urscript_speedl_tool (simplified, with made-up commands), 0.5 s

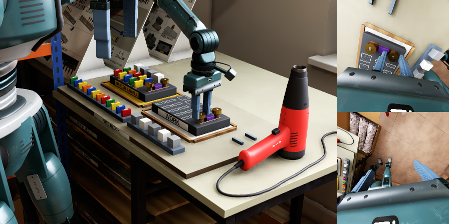R -76 242 844, 0 100 0, -26 0 -96, 110. L 98 631 1459, -1 100 1, -70 0 -72, 34. Base. Camera 1491, 0 40 92, 100 -1 0

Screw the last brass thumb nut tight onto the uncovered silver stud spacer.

right: speedl(in_tool([0.000, 0.000, 0.000, 0.00, 0.00, 0.00]), a=5)
right: rq_move(0)
left: speedl(in_tool([0.001, 0.001, 0.000, 0.00, 0.01, -2.06]), a=5)
left: rq_move(176)
set_base([0.000, 0.000, 0.000])
